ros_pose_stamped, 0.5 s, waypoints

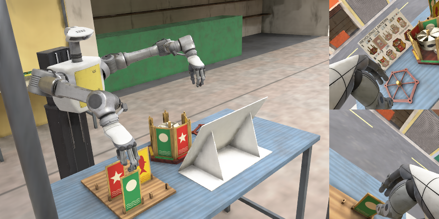R 788 -598 193, 0 0 -100, 91 -41 0, 27, tips 15 29 134, 26 72 136, 7 72 135, -11 43 71. L 725 177 252, 0 0 -100, -82 57 0, 40, tips 14 -23 134, 26 -78 135, 7 -79 135, -11 -43 71. Base. Camera 1340 -1319 728, -45 82 -36, 89 46 -7
right_pose: {position: {x: 0.7877, y: -0.5976, z: 0.1933}, orientation: {x: -0.839, y: -0.545, z: 0.000, w: 0.002}}
right_gripper: {position: 0.0269}
right_thumb: {thumb_x: 0.0150, thumb_y: 0.0292, thumb_z: 0.1342}
right_index: {index_x: 0.0256, index_y: 0.0724, index_z: 0.1358}
right_middle: {middle_x: 0.0066, middle_y: 0.0722, middle_z: 0.1352}
right_ring: {ring_x: -0.0111, ring_y: 0.0433, ring_z: 0.0711}
left_pose: {position: {x: 0.7249, y: 0.1773, z: 0.2521}, orientation: {x: -0.464, y: 0.886, z: 0.000, w: 0.001}}
left_gripper: {position: 0.0396}
left_thumb: {thumb_x: 0.0140, thumb_y: -0.0230, thumb_z: 0.1344}
left_index: {index_x: 0.0260, index_y: -0.0785, index_z: 0.1354}
left_middle: {middle_x: 0.0071, middle_y: -0.0791, middle_z: 0.1354}
left_ring: {ring_x: -0.0106, ring_y: -0.0433, ring_z: 0.0711}
base: {forward: 0.0000, left: 0.0000, turn_left: 0.000}

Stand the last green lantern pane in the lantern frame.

right_pose: {position: {x: 0.7892, y: -0.6050, z: 0.1918}, orientation: {x: -0.835, y: -0.551, z: -0.002, w: 0.000}}
right_gripper: {position: 0.0272}
right_thumb: {thumb_x: 0.0152, thumb_y: 0.0293, thumb_z: 0.1343}
right_index: {index_x: 0.0256, index_y: 0.0725, index_z: 0.1357}
right_ring: {ring_x: -0.0111, ring_y: 0.0433, ring_z: 0.0705}
left_pose: {position: {x: 0.7248, y: 0.1777, z: 0.2520}, orientation: {x: -0.464, y: 0.886, z: -0.001, w: 0.000}}
left_gripper: {position: 0.0398}
left_thumb: {thumb_x: 0.0142, thumb_y: -0.0223, thumb_z: 0.1343}
left_ring: {ring_x: -0.0108, ring_y: -0.0431, ring_z: 0.0714}
